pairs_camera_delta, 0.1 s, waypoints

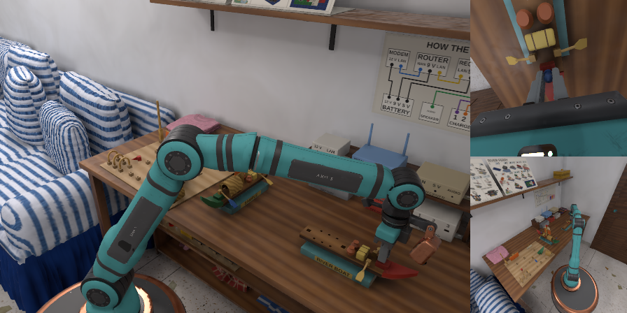R 407 270 1031, -1 86 51, 65 -38 66, 15. Base. Camera 1609, -1 -88 -48

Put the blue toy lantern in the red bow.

position x=+0 y=+7 z=+4 grip=-15 | base forward=+0 left=+0 turn_left=+0.0
